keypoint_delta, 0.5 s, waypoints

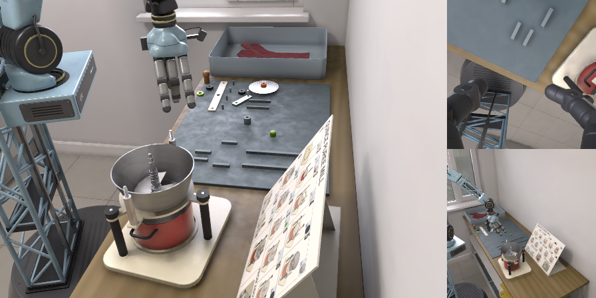R -165 473 995, -1 100 -3, 22 -3 -97, 77, tips 0 -59 176, 30 125 156, 0 42 172, -30 125 157. Base. Camera 711, -4 56 83, 100 7 0

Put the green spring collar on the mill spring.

R509548618490497469512501536t500519487i500501500m500488488r500499501 B500500500
